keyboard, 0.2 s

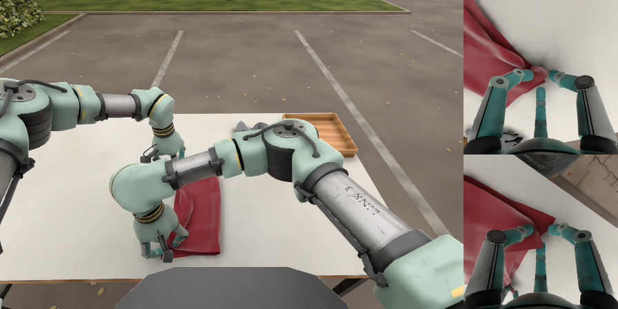R -167 550 232, 1 100 0, -100 1 -1, 30, tips 0 -23 147, 20 11 147, -20 11 146. L -192 550 488, 1 100 0, -100 1 -1, 30, tips 0 23 147, 20 -12 147, -20 -11 147. Base. Head 0 45. Camera 1397, 0 71 70, 100 0 0

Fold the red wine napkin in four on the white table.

R> a2 r1 x1 L> a2 r2
